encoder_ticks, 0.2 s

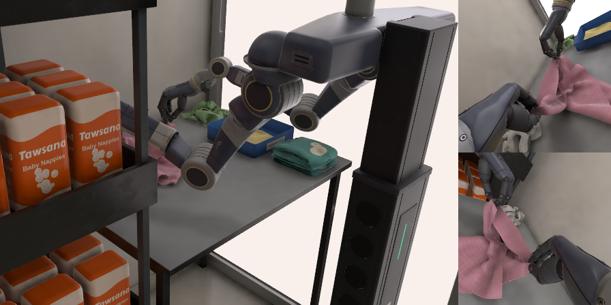R joints 2 46 -31 66 35 -58 -16, 641 24 920, 17 14 -98, 73 65 22, 0, tips 16 44 122, 22 56 126, 5 54 124, -13 51 122, -28 53 109. L joints 8 39 20 74 33 -89 -62, 605 249 920, 18 -16 -97, -73 64 -24, 0, tips 16 -44 122, 21 -57 125, 4 -58 125, -13 -53 122, -28 -55 110. Torso joints 595. Base. Camera -556 1014 1560, 61 -66 -44, -71 -70 6
2073,2573,1691,2804,2448,1386,1870,0,16,44,122,22,56,126,5,54,124,-13,51,122,-28,53,109,2145,2497,2273,2886,2428,1037,1348,0,16,-44,122,21,-57,125,4,-58,125,-13,-53,122,-28,-55,110,595,0,0,2048

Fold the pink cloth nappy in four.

2089,2553,1698,2879,2427,1364,1903,0,17,59,115,20,44,121,5,51,122,-13,52,122,-28,53,109,2136,2491,2283,2942,2437,1030,1390,0,17,-56,117,20,-48,122,4,-53,123,-13,-53,122,-28,-55,110,595,0,0,2048
